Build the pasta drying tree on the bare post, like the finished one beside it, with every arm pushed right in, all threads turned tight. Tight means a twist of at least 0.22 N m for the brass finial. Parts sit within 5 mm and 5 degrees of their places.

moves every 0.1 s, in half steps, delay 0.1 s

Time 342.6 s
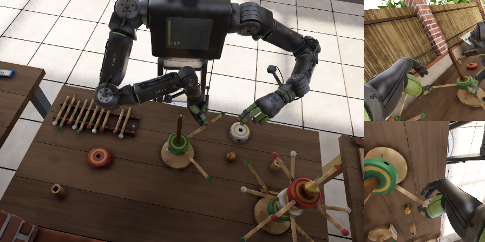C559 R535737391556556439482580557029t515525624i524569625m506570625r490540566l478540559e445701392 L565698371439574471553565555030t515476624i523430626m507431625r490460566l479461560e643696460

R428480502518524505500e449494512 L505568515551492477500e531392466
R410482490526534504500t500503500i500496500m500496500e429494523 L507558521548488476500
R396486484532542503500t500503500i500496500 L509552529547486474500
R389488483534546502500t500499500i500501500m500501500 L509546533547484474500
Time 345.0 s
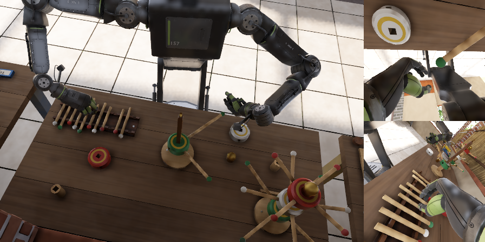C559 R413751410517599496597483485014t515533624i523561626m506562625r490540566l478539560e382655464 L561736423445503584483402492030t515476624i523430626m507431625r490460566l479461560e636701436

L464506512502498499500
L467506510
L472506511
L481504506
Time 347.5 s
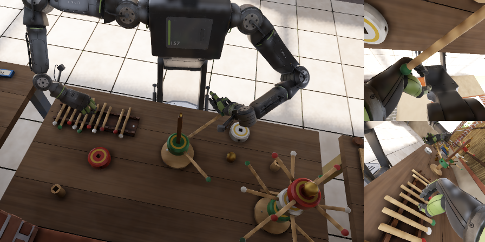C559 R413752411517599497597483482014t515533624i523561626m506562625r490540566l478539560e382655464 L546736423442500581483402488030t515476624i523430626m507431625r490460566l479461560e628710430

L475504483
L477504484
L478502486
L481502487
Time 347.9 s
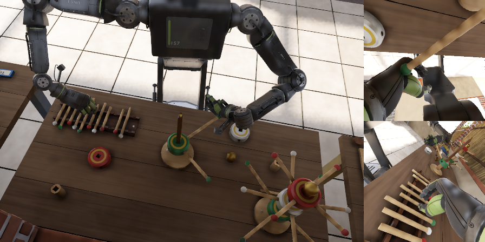C559 R413752411517599497597483482014t515533624i523561626m506562625r490540566l478539560e382655464 L542737420441501581483402488030t515476624i523430626m507431625r490460566l479461560e625712427

L484502490
hold
hold
hold
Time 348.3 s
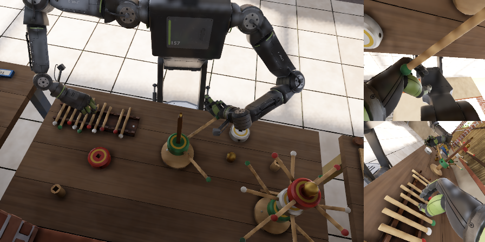C559 R413752411517599497597483482014t515533624i523561626m506562625r490540566l478539560e382655464 L540737419440501580483402488030t515476624i523430626m507431625r490460566l479461560e624712426

hold
hold
R493506499502500499500 L493500494
R485510500 L497500497
R477514502 L505498502
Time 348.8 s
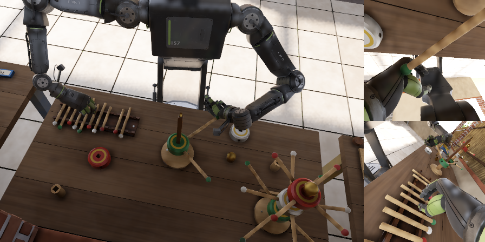C559 R412752411517599497597483482014t515533624i523561626m506562625r490540566l478539560e382655464 L540737419439501580483402488030t515476624i523430626m507431625r490460566l479461560e624712426

R473520503 L518494505
R480526505 L538492496
R491526504 L555490481500504500500e528464498
R498526501 L566480466496498502500e537448499
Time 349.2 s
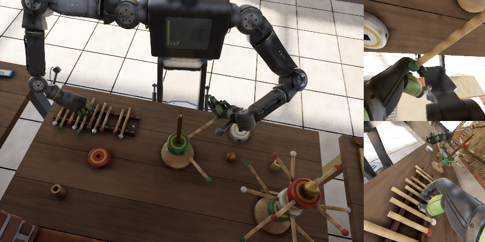C559 R407757412517598498597483482014t515533624i523561626m506562625r490540566l478539560e382658463 L546736418442501582483402489030t515476624i523430626m507431625r490460566l479461560e626710427

R500526500 L571468452490494502500e539446504
R500520500 L568448447484488503500
R500510500t500505500i500494500m500495500 L563430445477480504500
R500504500 L557420441475476507500
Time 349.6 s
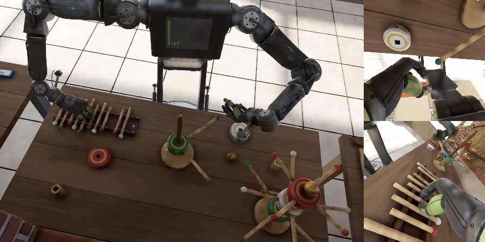C559 R407762412517598498597483482012t515534624i523561626m506562625r490540566l478539560e382662461 L560727407436507577485401497030t515476624i523430626m507431625r490460566l479461560e635698428

Ri500493500m500495500 L551418437476476509500
Rt500503499i500497499m500499499 L545420429476474509500
Rt501508497i499496498m500498498r500500498l501500498 L541424426476474509500
Rt501513495i498494497m500496497r500500497 L536434429476476509500
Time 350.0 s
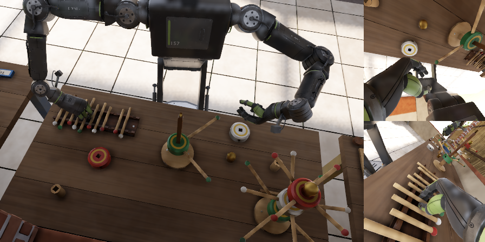C559 R407762412517598497597483482009t515534625i524558626m506559626r490540566l478539559e382662460 L571709392422517561490401514030t515476624i523430626m507431625r490460566l479461560e642687433

Ri498493497m500495498l501501497 L532446435477478508500
Rt501512496i499492497m500494498r500500497 L523464454485484505500
Rr500500497l501500498 L513482476490490502500
Rr500500497l500500498 L507494490
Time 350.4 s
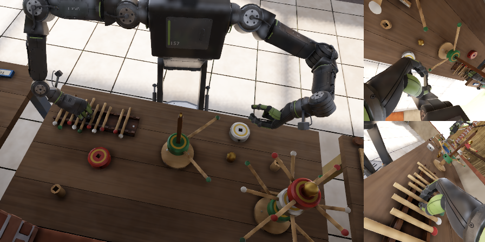C559 R407762412517599498597483482007t515536624i524558626m506558625r490540562l479540556e382662460 L576699379414520547492404527030t515476624i523430626m507431625r490460566l479461560e643682433

Rr500500497l500500498
hold
Rr500501497l500501498
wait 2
Rr499501499l500501498
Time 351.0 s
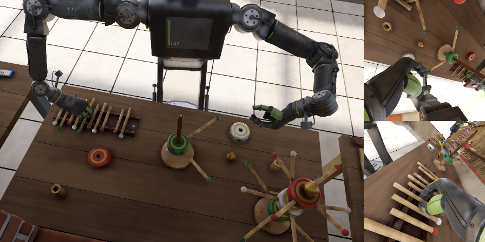C559 R407762412517599497597483482007t515536624i524558626m506558625r490541557l479541553e382662460 L577698379413521545492404528030t515476624i523430626m507431625r490460566l479461560e644682434

hold
R501496502
R500486500t502512496r500501499
R502470499
R506456495
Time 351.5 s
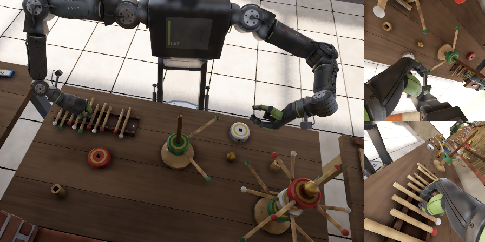C559 R407761412517599497597483482007t515536624i524558626m506558625r490542556l478542551e382661461 L577698379413521546492404528030t515476624i523430626m507431625r490460566l479461560e644682434

R518448481500502504500
R534446463501506511500 L500500500
R551450444501512513500
R564454427500516515500
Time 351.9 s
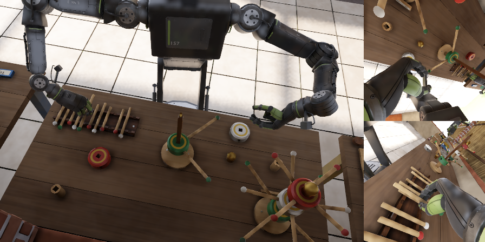C559 R411750408513599497597487480007t516536624i524558626m506558625r490542556l478542551e382655464 L576698379413521546492404528030t515476624i523430626m507431625r490460566l479461560e644682434

R573458419498518514500
R575464418496520511500
R575470418495522509500
R575476418493524508500
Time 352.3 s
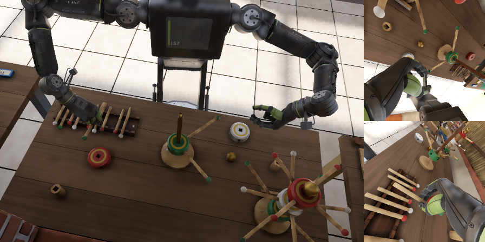C559 R425741390502600495595497468007t516536624i524558626m506558625r490542556l478542551e382659460 L577698379413521546492404528030t515476624i523430626m507431625r490460566l479461560e644682433

R576482417491526504500
R581484417490528502500e515570436
R582488419489530501500e521566431
R586490419487532500500
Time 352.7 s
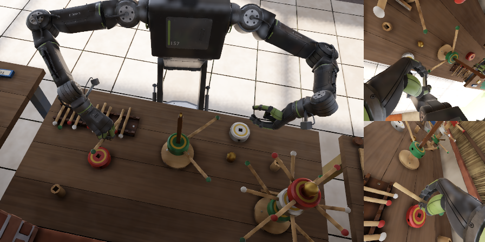C559 R442737371497599490587498451007t516536624i524558626m506558625r490542556l478542551e383675449 L576698379413521546492404528030t515476624i523430626m507431625r490460566l479461560e644682433

R589496424486534498500
R588496429483534497500
R586498439485534496500
R584500453487530495500
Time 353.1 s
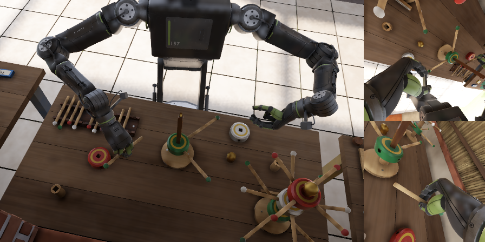C559 R461735353494598480572490432007t516536624i524558626m506558625r490542556l478542551e392690432 L577698379413521546492404528030t515476624i523430626m507431625r490460566l479461560e644682433

R569508477489522496500
R552516498495514498500
R534516511497506499500
R522512514
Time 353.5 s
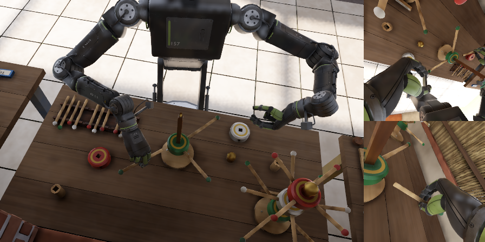C559 R477736346493596474559483421007t516536624i524558626m506558625r490542556l478542551e404702422 L577698378413521546492404528030t515476624i523430626m507431625r490460566l479461560e644682433

R511508510
R505504506
hold
hold
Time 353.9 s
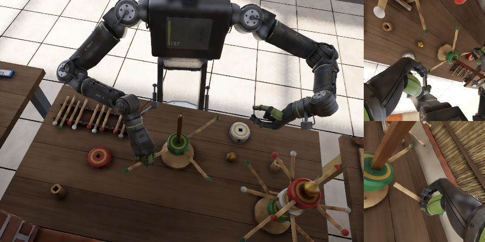C559 R480737348493596474559483421007t516536624i524558626m506558625r490542556l478542551e406705421 L577698378413521546492404528030t515476624i523430626m507431625r490460566l479461560e644682433

hold
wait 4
R496500502
hold
R499500503
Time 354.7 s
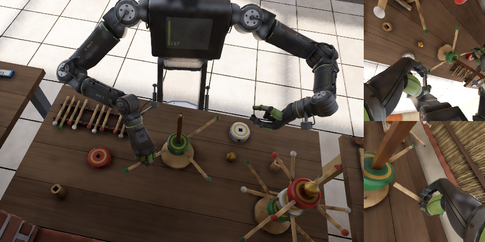C559 R480737348493596474559483421007t516536624i524558626m506558625r490542556l478542551e406705422 L577698378413521546492404528030t515476624i523430626m507431625r490460566l479461560e644682433

hold
hold
R499502503499502503500t503512496r500501500
R500504504
R502504505498502501500
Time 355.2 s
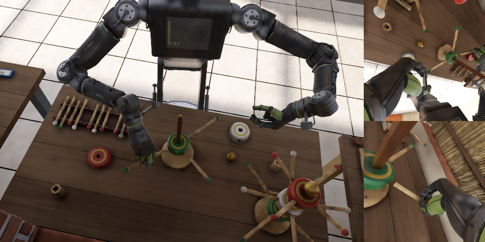C559 R480738349492596474558483421007t516536624i524558626m506558625r490543556l478542551e406705422 L577698378413521546492404528030t515476624i523430626m507431625r490460566l479461560e644682433

R502504504498502501500
hold
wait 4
R499500503
R501502506
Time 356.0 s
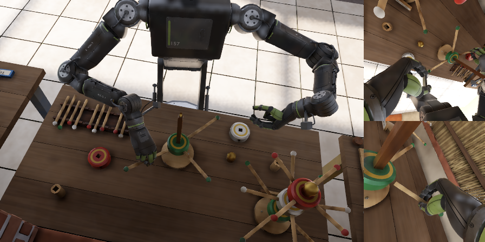C559 R480738349491596473558483420007t517536624i524558626m506558625r490543556l478542551e406706422 L577698379413521546492404528030t515476624i523430626m507431625r490460566l479461560e644682433

R501502508
R501502508
R502500505
R504498505
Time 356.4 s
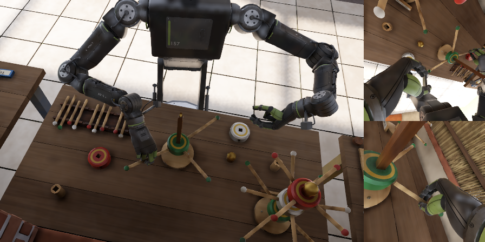C559 R481739350491596473558483420007t517536624i524558626m506558625r490543556l478542551e406706422 L577698379413521546492404528030t515476624i523430626m507431625r490460566l479461560e644682433

R504498505
R504498505
R504498505
hold
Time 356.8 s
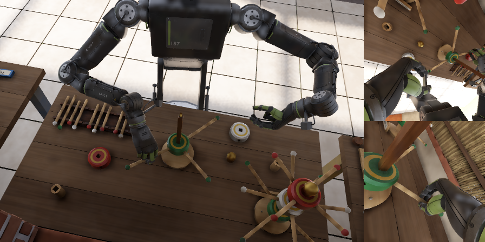C559 R481738351491596473558483420007t517536624i524558626m506558625r490543556l478542551e407707422 L577698379413521546492404528030t515476624i523430626m507431625r490460566l479461560e644682433

hold
hold
R497500499
R492500497
R492500497
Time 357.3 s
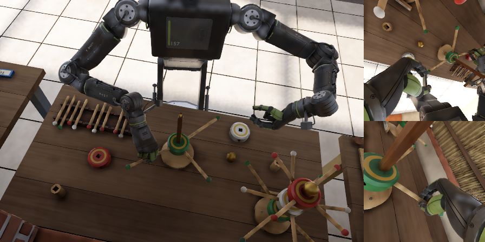C559 R482738351491596473558483420007t517536624i524558626m506558625r490543556l478542551e407707422 L577698379413521546492404528030t515476624i523430626m507431625r490460566l479461560e644682433

Rt501513496i498492497
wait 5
R497500499t500506498i499496499m500497499
R498500501t499500500i500499500m500499500
Rt500498500i500502500m500502500
Rt500496500i500504500m500504500
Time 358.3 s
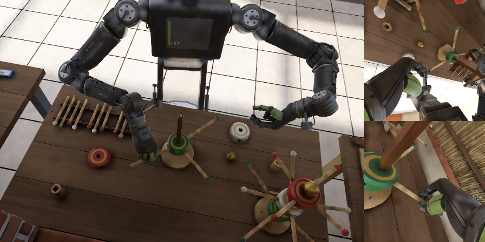C559 R481738351491596473558483420009t517534624i524559626m507558626r490543556l478542551e407706422 L577698379413521546492404528030t515476624i523430626m507431625r490460566l479461560e644682433

Rt500496500i500505500m500505500
R501500502t500497500i500505500m500504500
Rt499499500i500502500r500500503l500499501
R498500501t499495500i500505500m500505500r500498506l501498505
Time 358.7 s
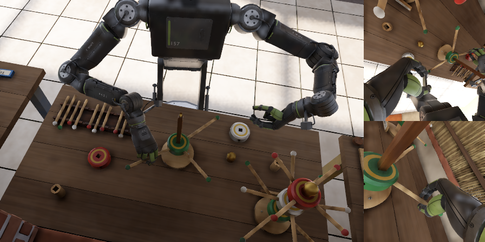C559 R481738351491596473558483420018t517530624i524564626m507563625r490543556l478542551e407706422 L577698378413521546492404528030t515476624i523430626m507431625r490460566l479461560e644682433

R492502497t499494500i499505500m500506500r500499504l500498504
R485504491t499495500r500498506l500500504
R470506483l500499504
R458508475r500498503l501499504
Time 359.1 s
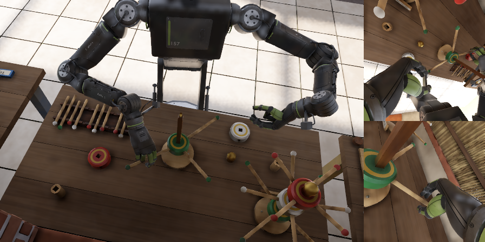C559 R479739349491596473558483420029t516525624i523569626m507569625r490541563l478540556e406706423 L577698379413521546492404528030t515476624i523430626m507431625r490460566l479461560e644682433

R452508471497500499500r500500502
R450508468
R446510463r500500501
R446512459497498497500
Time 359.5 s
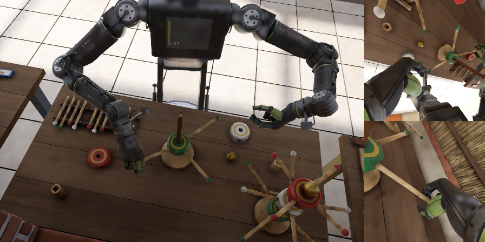C559 R468741342492596472558482420030t516525624i523569626m507570625r490540566l479539559e402702425 L577698379413521545492404528030t515476624i523430626m507431625r490460566l479461560e644682433

R449520455
R455528450494500496500
R470538450494500496500
R484548455494498496500
